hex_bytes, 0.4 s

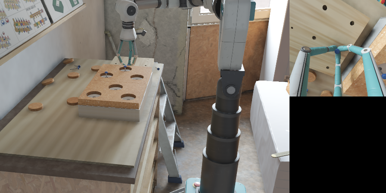R -74 638 1700, 0 100 -1, -20 -1 -98, 0, tips 0 -8 197, 4 3 197, -5 4 197. Base. Camera 690, 1 43 90, 100 -1 0

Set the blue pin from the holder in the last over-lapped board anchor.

80480575C800800800FFF8008008007F47FD80380E7EF800800800800
